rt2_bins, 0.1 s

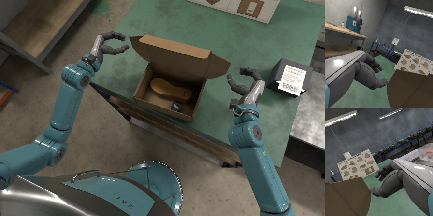R 596 -216 175, 67 64 -37, 71 -70 9, 32, tips 15 23 124, 21 71 125, 4 70 125. L 602 215 175, 66 -66 -37, -73 -68 -9, 29, tips 16 -25 124, 21 -68 125, 4 -70 125. Base. Camera 243 -131 707, 28 19 -94, 36 -93 -8

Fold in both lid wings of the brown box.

0 129 129 128 128 128 128 170 128 128 128 128 128 128 128 128 128 128 126 128 128 128 128 173 128 128 128 129 127 128 128 128 128 128 128 128
